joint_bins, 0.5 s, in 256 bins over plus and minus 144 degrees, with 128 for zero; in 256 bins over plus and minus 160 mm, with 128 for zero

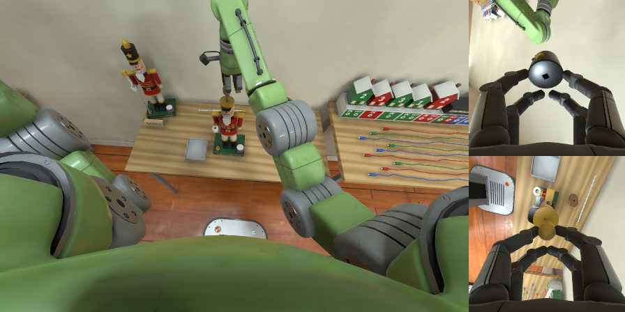R joints -27 36 67 12 61 -149 72, 576 55 423, 3 1 -100, 96 27 3, 20, tips 18 -18 147, 18 18 146, -18 7 143, -18 -6 143. L joints 49 30 85 67 141 -137 -25, 433 235 830, 74 -61 -30, 58 79 -20, 51, tips 18 32 147, 18 -36 147, -18 -11 142, -18 11 142. Torso joints 777. Base. Camera 95 7 881, 43 3 -90, 8 -100 0

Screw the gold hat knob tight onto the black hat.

127 126 130 128 128 126 160 9 128 128 128 128 129 129 128 128 128 128 128 128 128 128 128 128 128 128 128 75 128 128 128 128 128 128 128 128 128 128 128 128 129 128 128 128
